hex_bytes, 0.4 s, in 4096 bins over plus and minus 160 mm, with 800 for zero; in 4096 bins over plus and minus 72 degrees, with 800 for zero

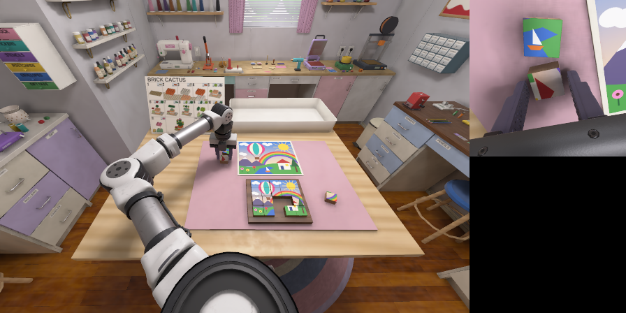R -48 537 534, 0 100 0, 100 0 -7, 46. Base. Camera 576, 0 71 71, 100 0 0

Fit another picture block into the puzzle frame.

800800800800800800B9F800800800
